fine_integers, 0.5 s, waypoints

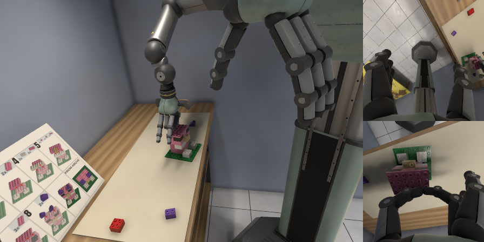R 293 -423 138, 0 -1 -100, 87 49 -1, 0, tips 0 -10 128, 23 87 140, 0 5 130, -23 88 140. L 440 51 453, 0 0 -100, 0 -100 0, 126, tips 0 76 145, 23 -74 147, 0 -74 147, -23 -74 147. Base. Camera 673 204 555, -50 -73 -46, -79 60 -11
29275,-42334,13779,-15919,-27064,108,0,0,-990,12814,2303,8678,14048,0,490,13021,-2303,8837,14046,44019,5064,45267,-31399,-6,49,12610,0,7574,14486,2303,-7403,14656,0,-7403,14656,-2303,-7403,14656,0,0,0

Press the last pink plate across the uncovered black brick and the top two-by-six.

29285,-42311,13767,-15918,-27062,109,12307,0,-7130,14651,2303,10067,13120,0,6897,14751,-2303,9969,13184,44029,5101,45248,-31405,-5,62,12610,0,7574,14486,2303,-7403,14656,0,-7403,14656,-2303,-7403,14656,8,-1,6
